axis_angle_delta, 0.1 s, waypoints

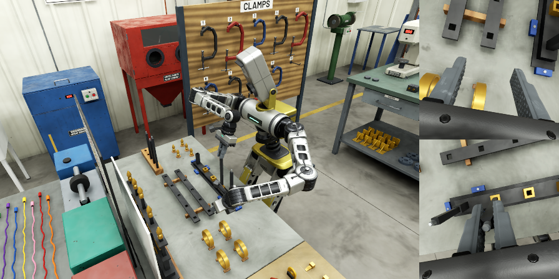R 372 59 250, 34 0 -94, -1 -100 0, 12. L 513 255 145, -1 -62 -79, -100 2 0, 55. Base. Camera 955 956 1019, -43 -73 -53, -85 53 -4

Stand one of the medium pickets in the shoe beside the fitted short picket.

right position: 0.0 0.0 -0.2; rotation: -0.95 -0.15 0.27 0.3; gripper: 0.0
left position: 0.0 0.0 0.0; rotation: 0.49 0.35 0.79 0.9; gripper: 5.6
base: 0.0 0.0 0.0
